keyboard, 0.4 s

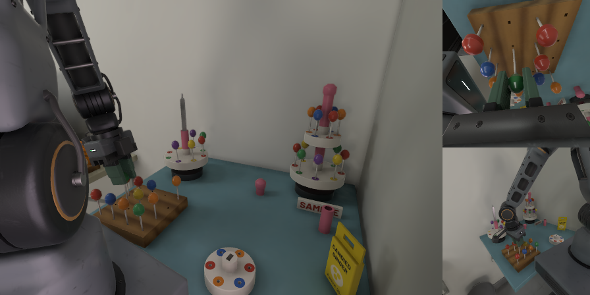R -240 263 490, 22 97 -8, 36 0 93, 22. Base. Camera 385, 0 36 93, 100 1 0

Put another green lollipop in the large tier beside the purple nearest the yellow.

> d4 r73 w45 x6
